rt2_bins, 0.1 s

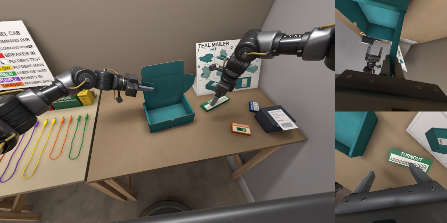R 603 -308 115, 10 13 -99, 82 -57 1, 95. L 648 17 166, 15 -90 -42, 99 17 1, 9. Base. Camera 126 -9 611, 63 -7 -77, -11 -99 0

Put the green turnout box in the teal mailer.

0 130 124 127 123 129 141 36 128 128 128 128 128 128 245 128 128 128
